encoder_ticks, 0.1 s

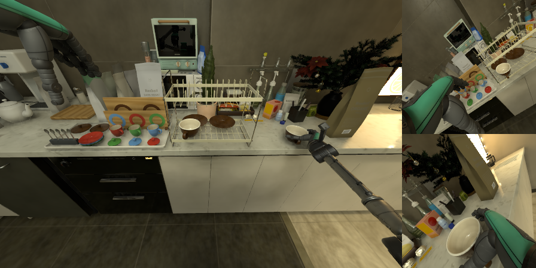R joints 41 43 -23 57 0 -18 127, 721 -516 55, 89 28 -35, 30 -95 0, 96, tips 15 -25 115, 21 119 116, 4 120 117, -12 120 114, -29 116 93. L joints 143 74 -91 122 90 -89 49, 419 250 397, 17 0 -99, -99 0 -17, 96, tips 15 12 123, 21 -106 124, 4 -106 125, -13 -107 122, -28 -104 102. Torso joints 263. Base. Head 0 30. Camera 137 0 472, 81 0 -58, 0 -100 0
2513,2532,1785,2695,2043,1839,3498,96,15,-25,115,21,119,116,4,120,117,-12,120,114,-29,116,93,3676,2885,1008,3442,3067,1033,2604,96,15,12,123,21,-106,124,4,-106,125,-13,-107,122,-28,-104,102,263,0,0,2048,2049,2387

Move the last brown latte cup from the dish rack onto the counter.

2513,2532,1784,2695,2043,1839,3498,96,15,-26,115,21,119,116,4,119,117,-13,120,113,-28,116,94,3676,2884,1008,3442,3067,1033,2604,96,15,12,123,21,-106,124,4,-106,125,-13,-107,122,-28,-104,102,263,0,0,2048,2049,2387
